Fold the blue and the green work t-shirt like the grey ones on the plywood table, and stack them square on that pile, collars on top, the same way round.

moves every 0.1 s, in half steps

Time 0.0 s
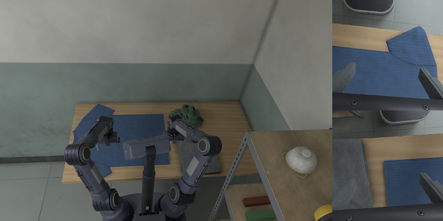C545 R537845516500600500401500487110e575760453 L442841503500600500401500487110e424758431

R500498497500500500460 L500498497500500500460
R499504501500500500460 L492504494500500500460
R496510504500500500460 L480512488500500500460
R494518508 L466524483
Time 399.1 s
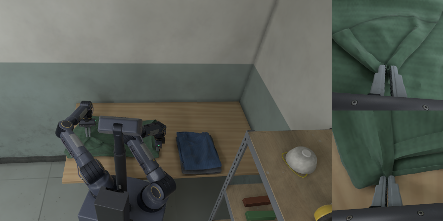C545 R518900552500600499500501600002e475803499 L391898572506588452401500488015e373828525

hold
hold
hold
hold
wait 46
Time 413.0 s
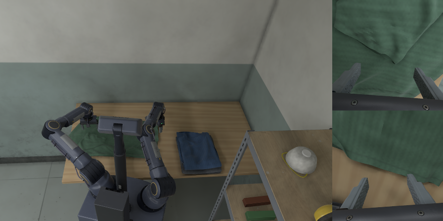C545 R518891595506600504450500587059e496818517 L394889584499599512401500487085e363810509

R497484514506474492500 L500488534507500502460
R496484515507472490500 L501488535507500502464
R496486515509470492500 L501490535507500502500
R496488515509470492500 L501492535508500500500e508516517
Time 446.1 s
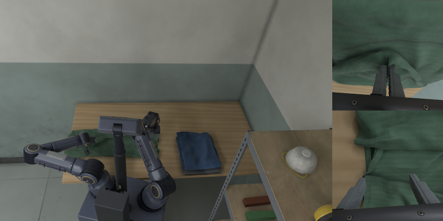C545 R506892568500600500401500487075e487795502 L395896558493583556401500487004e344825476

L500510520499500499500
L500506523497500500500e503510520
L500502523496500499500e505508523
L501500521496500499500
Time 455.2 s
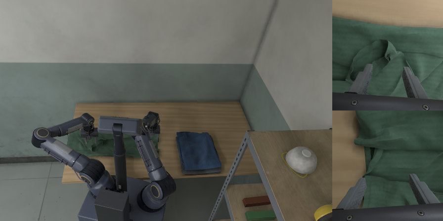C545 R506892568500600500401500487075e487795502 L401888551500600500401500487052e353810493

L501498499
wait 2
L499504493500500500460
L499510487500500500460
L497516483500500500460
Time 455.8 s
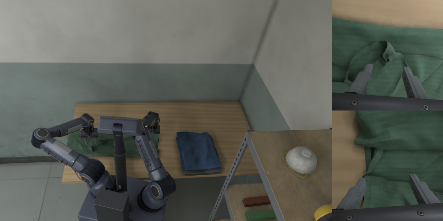C545 R506892568500600500401500487075e487794502 L401890550500600500401500487052e353810492

L497522480
L499528479
L502532482500500500468e490522496
L500532486
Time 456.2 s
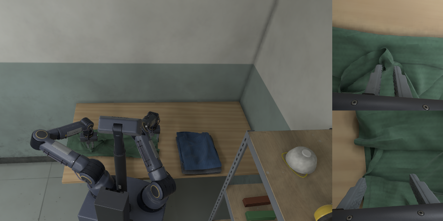C545 R506892568500600500401500487075e487795502 L401896546500600500401500487012e351813491

L502530490
L502524493
L503518494
hold
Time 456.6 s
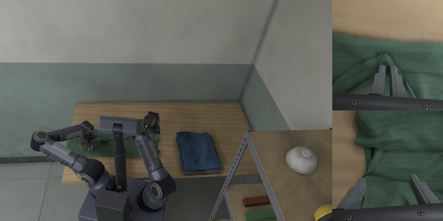C545 R506892568500600500401500487075e487795502 L401901545500600500401500487007e351816491

hold
hold
hold
hold
L500488500500500500540
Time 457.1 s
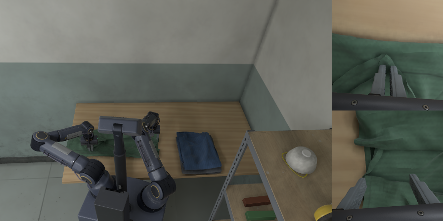C545 R506892568500600500401500487075e487795502 L401901545500600500401500487007e351816491

L500474503500500500540
L500460508501500501540
L498454516501500501540
L497460534500500500540e507494513
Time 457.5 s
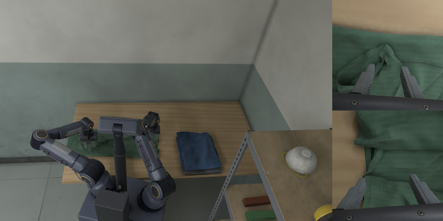C545 R506892568500600500401500487075e487795502 L400894547499600500401499487044e352811491

L496472551500500500540e508506526
L496482559500500500540e512516538
L496486562500500500540e515516541
L495490564500500500534
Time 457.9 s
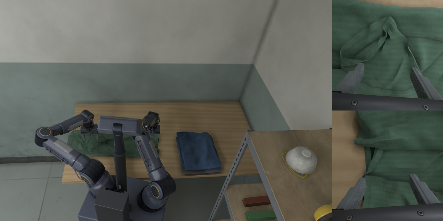C545 R506892568500600500401500487075e487795502 L399890561500600500401500487087e354814498

L495494564
L496496562
L498500561
L498514558
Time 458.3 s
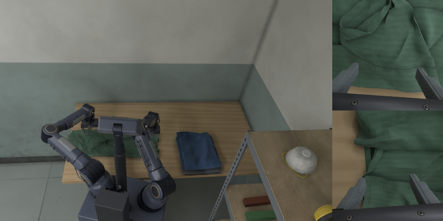C545 R506892568500600500401500487075e487794502 L398890574500600499401500487100e359817507

L496528551
L498540535
L500546517
L501540504
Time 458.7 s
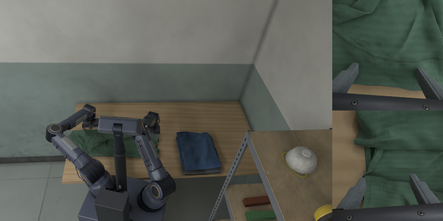C545 R506892568500600500401500487075e487794502 L397899582500600499401500487100e362824513

L503530500
L503514497
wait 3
L501498499
hold
hold
L501500499
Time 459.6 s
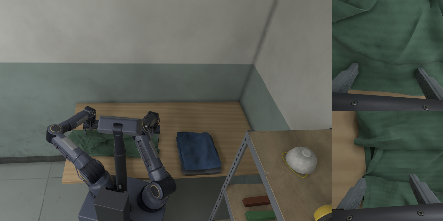C545 R506892568500600500401500487075e487794502 L398902582500600500401500487100e362826514

hold
L500500497
L500500497
L501500499
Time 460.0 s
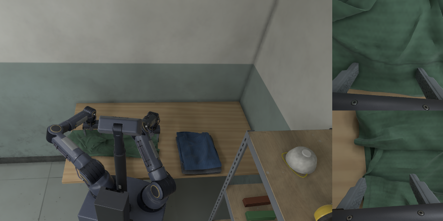C545 R506892568500600500401500487075e487794502 L397903582500600500401500487100e362826514

L501500504
L500500511
L500500514
L500500514
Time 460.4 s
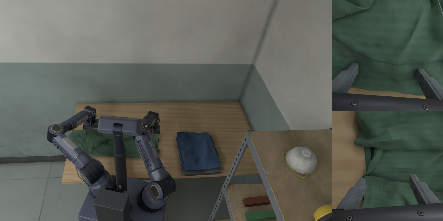C545 R506892568500600500401500487075e487794502 L397903584500600500401500487100e363827516

L498500513
L498500513
L500500514
L500498514
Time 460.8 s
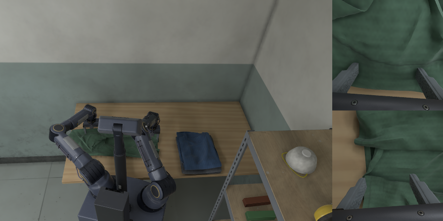C545 R506892568500600500401500487075e487794502 L397903587500600500401500487100e365828518

L500498514
L500500514
L500500514
L498498513
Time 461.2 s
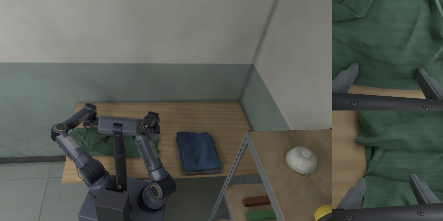C545 R506892568500600500401500487075e487794502 L397903591500600500401500487100e367829520

hold
L501500501
hold
hold
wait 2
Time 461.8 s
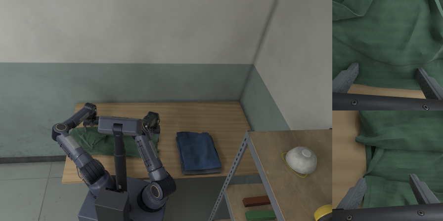C545 R506892568500600500401500487075e487794502 L396903592500600500401500487100e368829520

R502494490500500500461 L500484497501496501510
R505490482 L499468496501490501500
R507486470501500501500 L496452490501482499500
R508484465e495480480 L495448486501476499500
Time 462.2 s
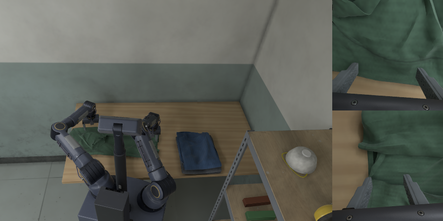C545 R507890564500600500401500487046e487791500 L395896591500600500403500478108e367826519

R506484463 L489454480500470500500
R508490468500502500500 L486468477500466500500
R506492472 L481476474500464500500
R506492472499504501500 L475478471500464500500
